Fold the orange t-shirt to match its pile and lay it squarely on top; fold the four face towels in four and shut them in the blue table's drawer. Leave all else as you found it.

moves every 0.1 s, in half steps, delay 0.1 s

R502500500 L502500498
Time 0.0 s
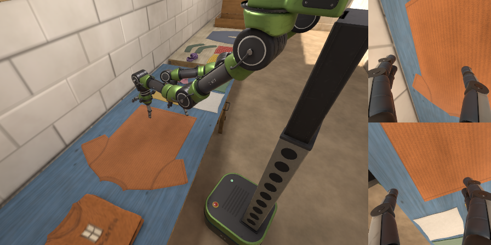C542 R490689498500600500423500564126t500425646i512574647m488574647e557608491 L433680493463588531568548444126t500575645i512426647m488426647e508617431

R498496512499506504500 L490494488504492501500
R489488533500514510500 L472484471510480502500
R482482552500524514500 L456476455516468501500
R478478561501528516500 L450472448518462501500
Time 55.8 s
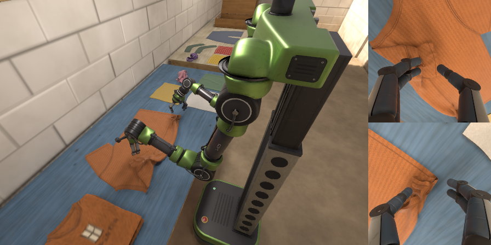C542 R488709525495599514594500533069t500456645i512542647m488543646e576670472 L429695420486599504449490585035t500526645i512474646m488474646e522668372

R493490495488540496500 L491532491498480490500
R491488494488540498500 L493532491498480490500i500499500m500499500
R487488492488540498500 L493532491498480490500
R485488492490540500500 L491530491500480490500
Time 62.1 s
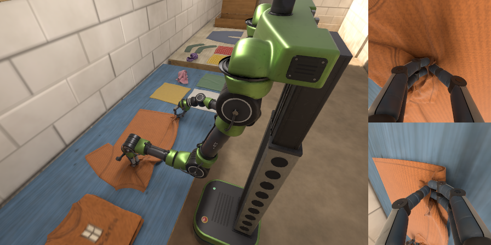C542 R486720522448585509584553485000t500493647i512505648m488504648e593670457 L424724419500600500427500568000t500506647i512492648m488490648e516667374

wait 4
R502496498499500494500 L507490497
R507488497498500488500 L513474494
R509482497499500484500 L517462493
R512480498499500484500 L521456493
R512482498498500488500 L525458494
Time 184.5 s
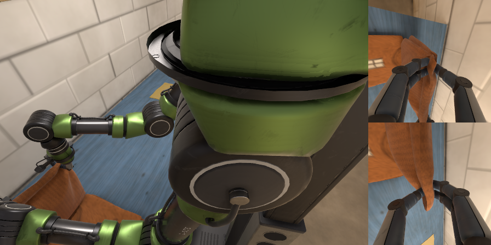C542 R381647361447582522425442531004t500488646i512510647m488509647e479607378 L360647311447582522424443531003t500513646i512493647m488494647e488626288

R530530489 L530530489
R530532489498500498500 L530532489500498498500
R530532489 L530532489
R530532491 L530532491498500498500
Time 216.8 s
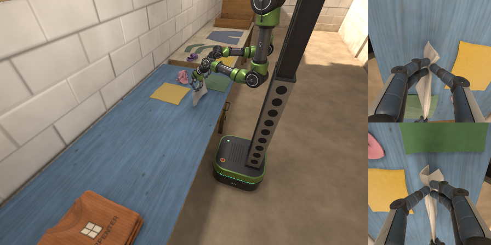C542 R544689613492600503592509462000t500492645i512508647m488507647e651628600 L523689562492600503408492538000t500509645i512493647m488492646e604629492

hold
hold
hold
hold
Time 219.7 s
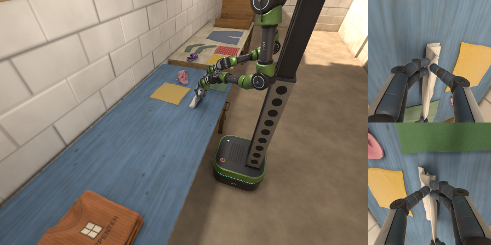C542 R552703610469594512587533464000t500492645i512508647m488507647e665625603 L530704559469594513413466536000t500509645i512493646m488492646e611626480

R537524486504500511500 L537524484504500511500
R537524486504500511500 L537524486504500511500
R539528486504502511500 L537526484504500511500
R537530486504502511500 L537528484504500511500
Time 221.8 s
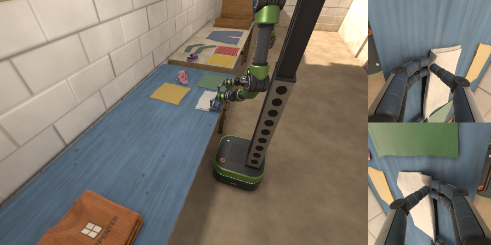C542 R577722599448583521577556468000t500492645i512508647m488507647e661624624 L555722548448583521423444532000t500509645i512493646m488493646e597625470

R502498500t500485501i500514500m500515500 L504500499t500514500i500485500m500485501
Rt500481501i500518500m500518500 L504500499t500518501i500482501m500482501
R502498498m500515501 L504498501t500516501i500485501
Lt500508500
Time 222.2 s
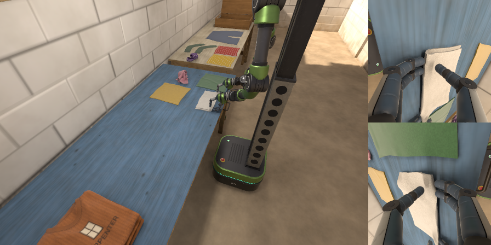C542 R577721599448583521577556468030t500475646i512523646m488523647e662623624 L556722548448583521423444532031t500525646i512477647m488477647e596624469

R504498499 L502498498
R505498497 L504498499
R507488495500500498500 L507488497498500498500
R509478495499500496500 L511476496499500496500
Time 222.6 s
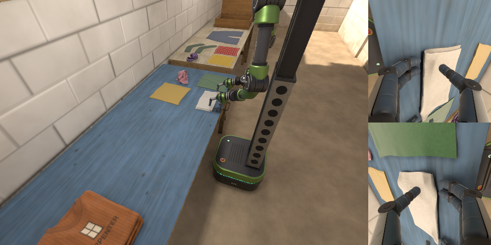C542 R578721599449583521577556468036t500473646i512526646m488526647e661623626 L557721547449583521423444532036t500527645i512474647m488474647e596624468

R513468496497500493500 L513468494497500493500
R515466496497500493500 L515466494497500493500
R513464494497500493500 L515466496497500493500
R509464495497500493500 L509464495497500491500
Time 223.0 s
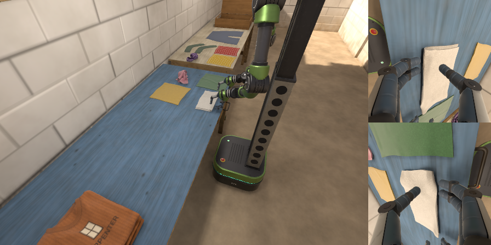C542 R580715598452585520579552467036t500473646i512526646m488526647e664621630 L559715546452585520421448533037t500527645i512474647m488474647e594622463

R485454504496500489500 L485454506496500489500
R461444516496500487500 L459442516496500487500
R437432527494500485500 L437432527494500487500
R430426532494500485500 L431428530494500485500
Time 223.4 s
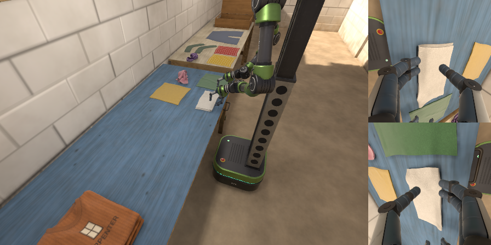C542 R576706600459589517583545466036t500473646i512526646m488526647e674619625 L554705548459589517417455534037t500527645i512474647m488474647e603620459

R426424533494500485500 L426426531494500485500
R424424533494500487500 L424424531494500485500
R424424533494500487500 L422424530494500487500
R424424531494498487500 L424424531494502487500
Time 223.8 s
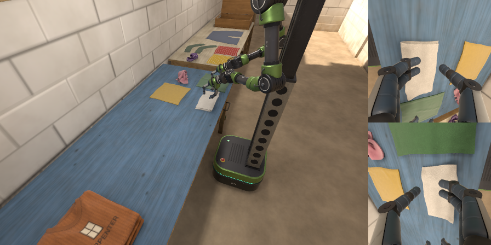C542 R563692605467593514586536464036t500473646i512526646m488526647e676621610 L542692554467594513413465535037t500528645i512474647m488474647e614622467

R426424531494498485500 L426426531494502487500
R431428530494498485500 L431428530494502485500
R450450521 L450448521
R474474510497500493500 L474474510497500493500
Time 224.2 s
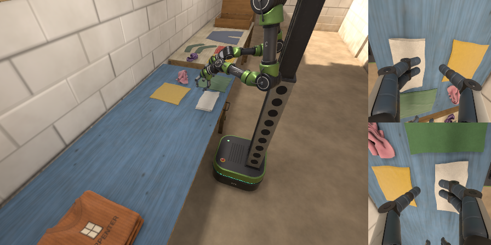C542 R551680610475596510589527463036t500473646i512526646m488526647e667625602 L530680559475596511411473537037t500528645i512474647m488474647e613626479

L493494503
hold
hold
hold
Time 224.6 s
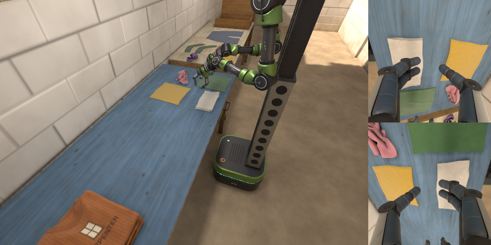C542 R550679610476597509589526463036t500473646i512526646m488526647e665625602 L529679559476597510411474537037t500528645i512474647m488474647e612626480

B506500500
B517500499
B531499499
B542498499
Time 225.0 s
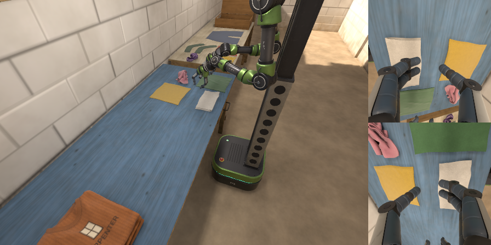C542 R546678612475596510589527463036t500473646i512526646m488526647e660625605 L524678561476596510411474537037t500528645i512474647m488474647e606626483

B551498498
B556499498
B556499498
B553498498
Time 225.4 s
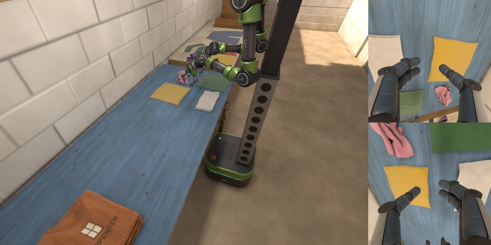C542 R524679623476597509589526462036t500473646i512526646m488526647e639625613 L502679572476597510411474538037t500528645i512474647m488474647e585626492

B546498498
L504500499 B537499499
B524499499
B512500500
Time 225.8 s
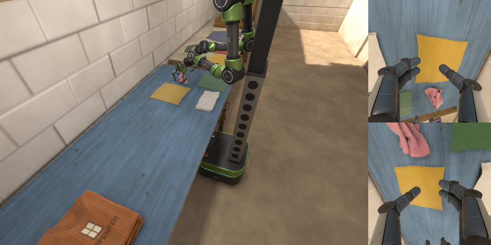C542 R509679630476597509589526462036t500473646i512526646m488526647e625625620 L487679579477597510411475538037t500528645i512474647m488474647e571626499

hold
hold
hold
hold
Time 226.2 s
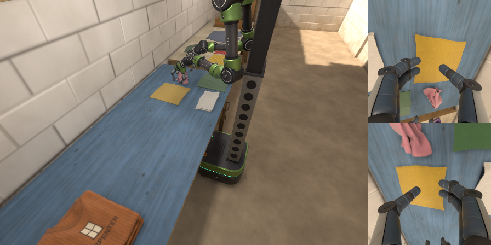C542 R510679629476597510589526462036t500473646i512526646m488526647e625625620 L488679578476597510411474538037t500528645i512474647m488474647e570626499

hold
R481524507499500496500 L479524507499500496500
R464542511495502491500 L462542512495502491500
R449558516494502487500 L447558518494502487500
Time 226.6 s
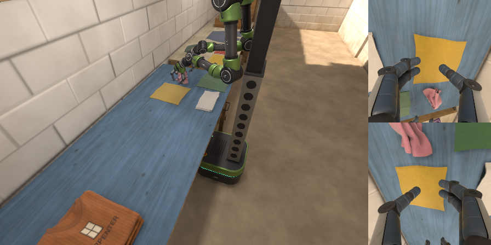C542 R507682630478597509589524461036t500473646i512526646m488526647e621626620 L485682579478597509411476538037t500528645i512474647m488474647e568627502

R442562519494502487500 L440560519494502487500
R442562519494502487500 L438562519494502487500
R445562518496502487500 L440562519494502487500
R447560518496502487500 L442560519494502487500
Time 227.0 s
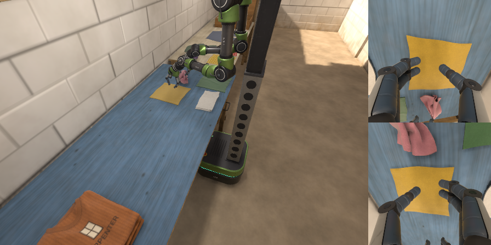C542 R497692633486599505590515459036t500473646i512526646m488526647e606629619 L474692583487599506410486540037t500528645i512474647m488474647e560629513

R447560518496502487500 L442560519494502487500
R445560518494502487500 L442560519496502489500
R445562518494502487500 L442562519496502489500
R445562518494500487500 L443562517494502489500
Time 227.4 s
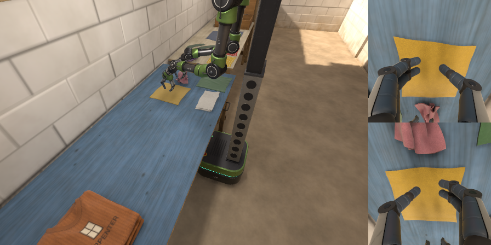C542 R488703637494600502591506458036t500473646i512526646m488526647e590629620 L465703586494600503409494542037t500528645i512474647m488474647e548629523

R449558516494500489500 L445556518494502489500
R464538513 L462538510495500491500
R483518505499502496500
L498506500
